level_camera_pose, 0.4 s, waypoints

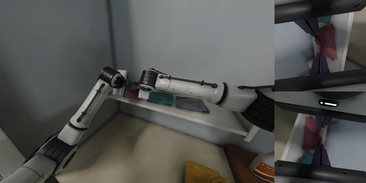R 33 224 537, -4 50 87, 17 -85 50, 2. L -60 226 557, 16 53 83, -17 85 -50, 4. Base. Head 3 24. Camera 1408, 0 41 91, 100 0 0
R508556384496550587517415550002 L485557389516553583483585450004 B500500500 E500500

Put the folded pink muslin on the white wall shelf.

R508557383496551586518416551005 L485558389516553583482585450006 E500501
